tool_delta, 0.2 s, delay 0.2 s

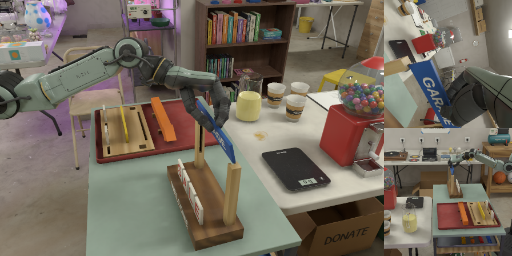R 58 377 642, 39 77 -50, 91 -25 33, 2, tips 20 43 148, 27 64 150, 5 64 150, -16 59 146. Base. Camera 650, 0 52 85, 100 -1 0

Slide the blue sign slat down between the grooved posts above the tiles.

R504504505514501490498t502517494i499488495m501494498r500500499
